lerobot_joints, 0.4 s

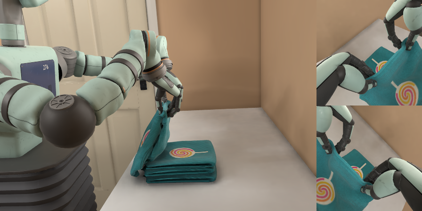R joints 71 38 -42 106 104 -117 107, 481 -41 201, -32 18 -93, 94 14 -30, 2, tips 12 32 104, 17 46 104, 4 48 105. L joints 70 46 -44 107 104 -101 92, 484 61 200, -34 -25 -91, -93 26 27, 2, tips 11 -34 103, 17 -48 104, 3 -50 104. Torso joints 237. Base. Camera 548 -752 391, -11 97 -23, 99 9 -9
{"right_j1.pos": 70.9, "right_j2.pos": 38.2, "right_j3.pos": -42.2, "right_j4.pos": 106.4, "right_j5.pos": 103.6, "right_j6.pos": -117.5, "right_j7.pos": 106.9, "right_grip.pos": 3, "right_thumb_x.pos": 11.6, "right_thumb_y.pos": 32.4, "right_thumb_z.pos": 103.8, "right_index_x.pos": 16.6, "right_index_y.pos": 46.0, "right_index_z.pos": 104.4, "right_middle_x.pos": 4.2, "right_middle_y.pos": 48.1, "right_middle_z.pos": 104.8, "left_j1.pos": 69.8, "left_j2.pos": 46.5, "left_j3.pos": -44.0, "left_j4.pos": 107.3, "left_j5.pos": 103.5, "left_j6.pos": -100.8, "left_j7.pos": 91.6, "left_grip.pos": 3, "left_thumb_x.pos": 10.9, "left_thumb_y.pos": -33.8, "left_thumb_z.pos": 103.1, "left_index_x.pos": 16.8, "left_index_y.pos": -48.1, "left_index_z.pos": 104.4, "left_middle_x.pos": 3.0, "left_middle_y.pos": -49.7, "left_middle_z.pos": 104.3, "t1.pos": 236.5, "forward.pos": 0.0, "left.pos": 0.0, "turn_left.pos": 0.0}

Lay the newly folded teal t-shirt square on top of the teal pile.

{"right_j1.pos": 70.4, "right_j2.pos": 37.8, "right_j3.pos": -42.0, "right_j4.pos": 105.4, "right_j5.pos": 103.0, "right_j6.pos": -116.8, "right_j7.pos": 105.5, "right_grip.pos": 0, "right_thumb_x.pos": 16.7, "right_thumb_y.pos": 62.5, "right_thumb_z.pos": 87.7, "right_index_x.pos": 16.7, "right_index_y.pos": 27.7, "right_index_z.pos": 94.8, "right_middle_x.pos": 3.9, "right_middle_y.pos": 37.2, "right_middle_z.pos": 100.2, "left_j1.pos": 69.6, "left_j2.pos": 46.0, "left_j3.pos": -44.2, "left_j4.pos": 106.2, "left_j5.pos": 102.9, "left_j6.pos": -100.5, "left_j7.pos": 91.2, "left_grip.pos": 0, "left_thumb_x.pos": 16.8, "left_thumb_y.pos": -60.8, "left_thumb_z.pos": 88.6, "left_index_x.pos": 16.6, "left_index_y.pos": -30.3, "left_index_z.pos": 95.4, "left_middle_x.pos": 4.0, "left_middle_y.pos": -41.6, "left_middle_z.pos": 100.4, "t1.pos": 236.5, "forward.pos": -0.1, "left.pos": -0.1, "turn_left.pos": 0.0}
